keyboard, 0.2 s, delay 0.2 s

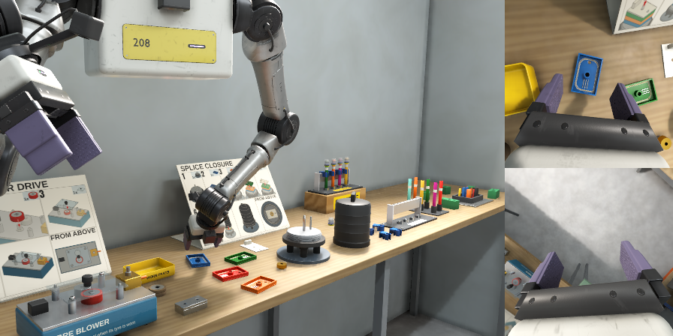R -199 65 515, 57 82 -7, 3 -10 -99, 94. L -145 426 1367, -25 78 58, 92 1 38, 78. Base. Camera 502, 0 15 99, 100 -1 0

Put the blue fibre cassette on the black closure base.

L> a1 f1 w2
